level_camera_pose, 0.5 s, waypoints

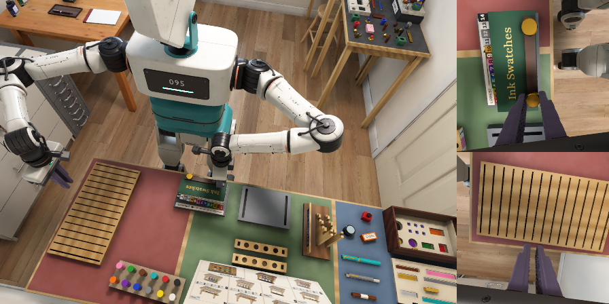R -510 875 397, 0 100 0, -20 0 -98, 10. L 19 946 452, 0 100 0, 6 0 100, 23. Base. Camera 1032, 5 85 53, 100 -5 0
R373719349500600500480500402010 L505737363500600500506500600023 B500500500

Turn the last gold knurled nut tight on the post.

L504737363500600500592500539000
